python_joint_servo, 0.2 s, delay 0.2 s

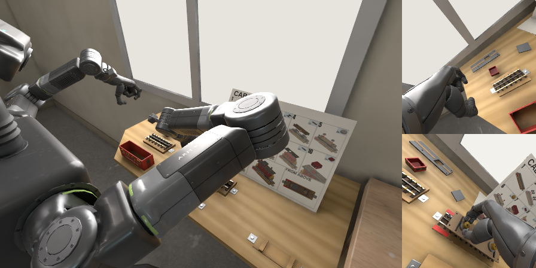R joints 113 20 -114 114 60 -69 99, 462 -14 76, 0 0 -100, 100 8 0, 20, tips 15 29 124, 24 64 125, 7 65 125, -10 40 60, -22 40 54. L joints 79 73 -51 120 72 -86 43, 449 326 197, 0 0 -100, -100 0 0, 23, tips 17 -20 106, 17 -74 107, 6 -44 74, -10 -40 66, -21 -39 59. Torso joints 262. Base. Camera 26 -451 586, 62 55 -56, 65 -76 -3
right.servo_j([1.964, 0.350, -1.983, 1.986, 1.054, -1.203, 1.726])
right.gripper.move(0.020)
right.move_thumb(0.015, 0.029, 0.124)
right.move_index(0.024, 0.064, 0.125)
right.move_middle(0.007, 0.065, 0.125)
right.move_ring(-0.010, 0.040, 0.060)
right.move_little(-0.022, 0.040, 0.054)
left.servo_j([1.372, 1.266, -0.897, 2.092, 1.257, -1.507, 0.748])
left.gripper.move(0.023)
left.move_thumb(0.017, -0.020, 0.106)
left.move_index(0.017, -0.074, 0.107)
left.move_middle(0.006, -0.044, 0.074)
left.move_ring(-0.010, -0.040, 0.066)
left.move_little(-0.021, -0.039, 0.059)
torso.move(0.262)
base.move(0.000, 0.000, 0.000)

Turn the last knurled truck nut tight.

right.servo_j([2.004, 0.502, -2.083, 1.939, 1.258, -0.644, 0.844])
right.gripper.move(0.021)
right.move_thumb(0.015, 0.030, 0.125)
right.move_index(0.024, 0.065, 0.126)
right.move_ring(-0.010, 0.041, 0.065)
right.move_little(-0.021, 0.040, 0.057)
left.servo_j([1.365, 1.269, -0.900, 2.091, 1.254, -1.499, 0.747])
left.gripper.move(0.024)
left.move_thumb(0.016, -0.020, 0.107)
torso.move(0.264)
